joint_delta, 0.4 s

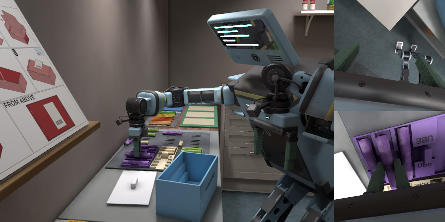R joints 112 45 -81 87 83 -92 70, 578 -288 53, 0 0 -100, -49 -87 0, 19. L joints 140 73 -83 119 108 -108 50, 401 358 230, 0 -1 -100, 0 -100 1, 110. Torso joints 354. Base. Camera 940 996 519, -35 -91 -21, -93 36 0

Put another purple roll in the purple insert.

R478498494495485523498499 B500500500
